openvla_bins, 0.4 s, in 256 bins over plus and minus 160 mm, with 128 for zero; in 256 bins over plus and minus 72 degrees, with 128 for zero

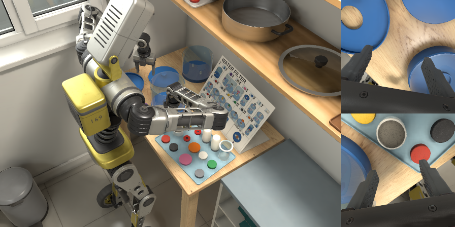R 1 31 1663, -9 65 75, -1 76 -66, 64. L -136 -228 1833, 0 66 75, 97 18 -16, 77. Base. Camera 2134, 0 -66 -75

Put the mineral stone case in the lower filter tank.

155 142 147 128 130 138 148 91 155 176 128 136 137 179 128 128 128
